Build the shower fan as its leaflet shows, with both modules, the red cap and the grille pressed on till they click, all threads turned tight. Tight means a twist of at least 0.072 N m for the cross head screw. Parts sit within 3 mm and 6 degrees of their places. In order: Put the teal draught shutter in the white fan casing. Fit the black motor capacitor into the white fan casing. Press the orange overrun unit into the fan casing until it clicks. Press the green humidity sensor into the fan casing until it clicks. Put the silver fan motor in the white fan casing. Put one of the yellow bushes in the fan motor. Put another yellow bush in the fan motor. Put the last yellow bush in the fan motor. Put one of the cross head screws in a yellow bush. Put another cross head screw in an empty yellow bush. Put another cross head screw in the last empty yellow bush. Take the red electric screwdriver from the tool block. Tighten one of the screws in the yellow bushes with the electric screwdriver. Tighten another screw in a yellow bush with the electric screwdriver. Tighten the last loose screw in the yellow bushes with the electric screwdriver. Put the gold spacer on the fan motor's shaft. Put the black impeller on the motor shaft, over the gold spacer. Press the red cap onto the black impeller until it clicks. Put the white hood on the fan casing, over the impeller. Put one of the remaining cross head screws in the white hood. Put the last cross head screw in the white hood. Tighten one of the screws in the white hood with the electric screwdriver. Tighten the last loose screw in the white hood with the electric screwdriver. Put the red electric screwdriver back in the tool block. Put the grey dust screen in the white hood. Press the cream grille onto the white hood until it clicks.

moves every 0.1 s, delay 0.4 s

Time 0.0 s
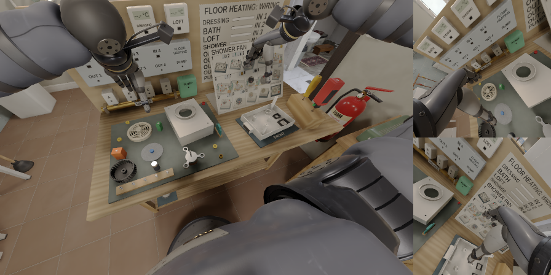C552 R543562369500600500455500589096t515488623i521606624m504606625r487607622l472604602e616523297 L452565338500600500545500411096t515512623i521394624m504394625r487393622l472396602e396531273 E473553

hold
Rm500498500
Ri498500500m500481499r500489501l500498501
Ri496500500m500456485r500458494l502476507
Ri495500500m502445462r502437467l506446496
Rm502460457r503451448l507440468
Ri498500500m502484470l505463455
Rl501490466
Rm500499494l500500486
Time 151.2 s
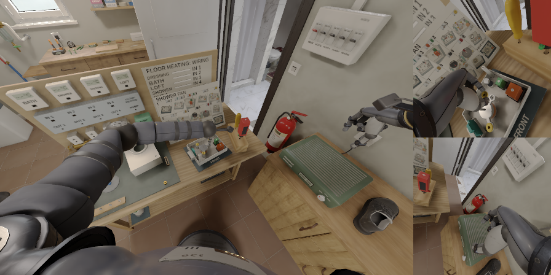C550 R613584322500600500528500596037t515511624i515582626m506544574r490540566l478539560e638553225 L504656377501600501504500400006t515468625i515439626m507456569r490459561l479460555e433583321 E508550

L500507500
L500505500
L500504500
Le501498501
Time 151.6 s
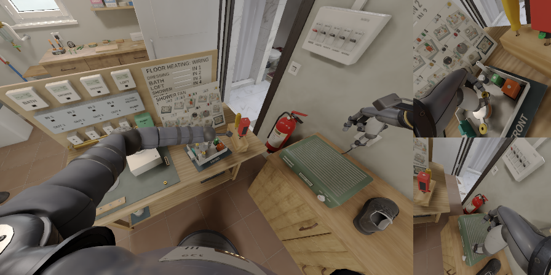C550 R613584322500600500528500596037t515511624i515582626m506544574r490540566l478539560e638553225 L504663377501600501504500400006t515468625i515439626m507456569r490459561l479460555e435587319 E508550

hold
hold
hold
hold
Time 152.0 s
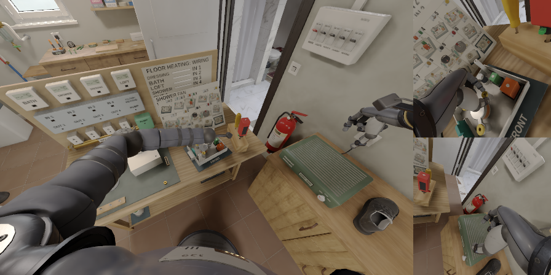C550 R613584322500600500528500596037t515511624i515582626m506544574r490540566l478539560e638553225 L504665377501600501504501400006t515468625i515439626m507456569r490459561l479460555e436589319 E508550

Lt500495499i501505499
Lt500498500i500502500
Lt500501500i500499500
Lt500502500i500498500
L499501500t500504500i500497500
Lt500505500i499496500
Lt500504499i499495499m500500502r500500502l500500502
Li500497499
Lt500500499i500499499m500500502r500500502
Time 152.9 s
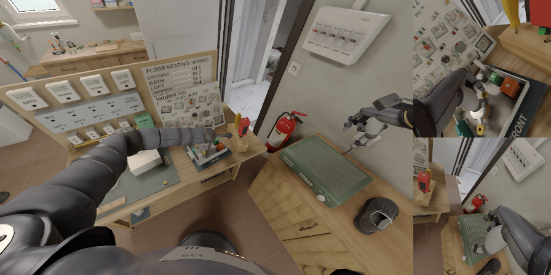C550 R613584322500600500528500596037t515511624i515582626m506544574r490540566l478539560e638553225 L504665377501600501504501400008t515469625i515437626m507456569r490459561l479460555e436588319 E508550

Li500501500m500500502r500500502l500500502
L500498500m500500502r500500502
L499488500m499500502
L497477498m499500502r500501501l501500501
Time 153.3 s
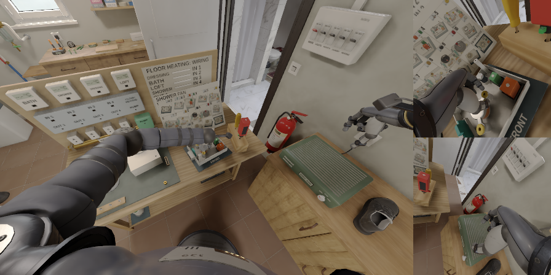C550 R613584322500600500528500596037t515511624i515582626m506544574r490540566l478539560e638553225 L504666377501600501504501400015t515474625i515432626m507456570r490459562l478460556e436588319 E508550

L487469490r500501501
L478469484500499500500t500497500i500504499m500500501r500501501l501501501
L476480484499493500500i501506499e475488499
L479492485498488501500t501488497i502513496m500500498r500500498l500500499
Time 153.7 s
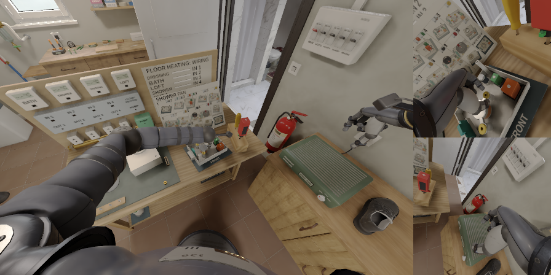C550 R613584322500600500528500596037t515511624i515582626m506544574r490540566l478539560e638553225 L504662377501600501504501400014t515473624i515433626m506457573r490459565l478460558e435587319 E508550

L477500482498484502500t500498500i500502500m500500501r500500501l500500501
L472504478498482502500t501490497i501508497m500500499r500500499l500500499
L463505473498481502500t500504502i499495502m500500501r500500501l500500501
L457505469498481502500t500495499i500504499m500500499r500500499l500500499e474504488
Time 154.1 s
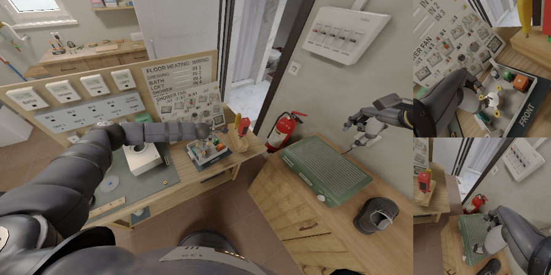C550 R613584322500600500528500596037t515511624i515582626m506544574r490540566l478539560e639553226 L496652371501600501511500401009t515471624i516437625m506457574r490460566l479461559e425582320 E508550

L455505467497481502500t499505502i499493502m500500501r500500501l500500501e473502487
L455505467497481502500t499504501i499496501e473502486
L456505468498481502500e472502484
L456505468498481502500
